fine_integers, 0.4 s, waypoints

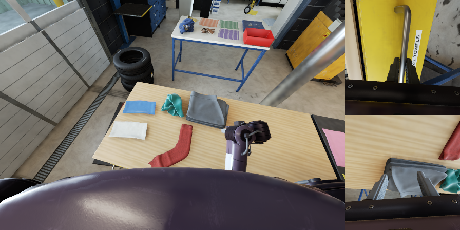R 385 -309 992, 42 0 -91, 0 100 0, 60. L 192 299 707, 83 -23 -50, -49 13 -86, 12. Base. Head 0 58. Camera 123 1 1574, 53 0 -85, 0 -100 0
38515,-30928,99210,-36,27103,-10,6004,19172,29926,70732,-14018,18249,-10518,1169,0,0,0,12,10112

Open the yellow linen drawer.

38369,-30899,99255,-33,27093,-9,6004,14582,31135,70873,-13919,18299,-10508,0,-4,20,5,14,10110
